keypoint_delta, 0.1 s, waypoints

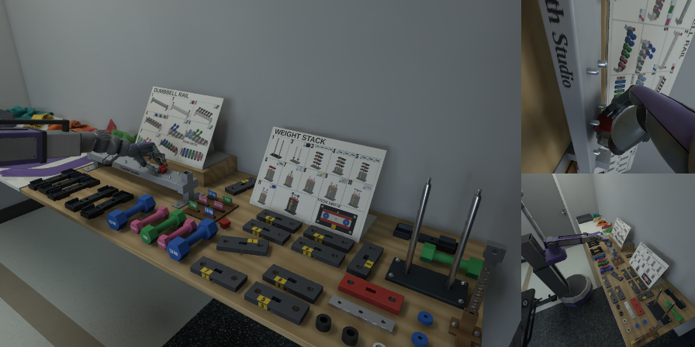R -374 528 1206, 76 60 -26, 40 -11 91, 25, tips 15 28 122, 23 67 123, 6 68 123, -8 28 67, -17 30 58. Base. Camera 630, 1 41 91, 100 -2 0

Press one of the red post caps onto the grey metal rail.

R501495500505498514494501487t502518494i499492498m500491497r500500497l500501500 B500500500
